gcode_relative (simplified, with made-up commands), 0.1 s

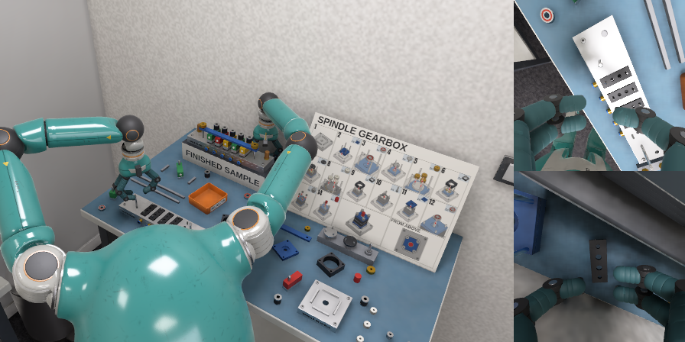R 613 -474 23, 1 0 -100, 33 94 1, 27, tips 0 -23 130, 12 22 131, -12 22 131. L 415 -2 114, 0 0 -100, 18 -98 0, 26, tips 0 22 129, 12 -21 131, -12 -21 131. Base. Camera -625 52 1014, 73 -30 -62, -33 -94 7

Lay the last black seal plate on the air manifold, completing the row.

T1 G91 G1 X0.0 Y0.0 Z-2.6 A0.0 B0.0 C0.0 S27.2
T2 G91 G1 X0.0 Y0.0 Z0.0 A0.0 B0.0 C0.0 S26.4
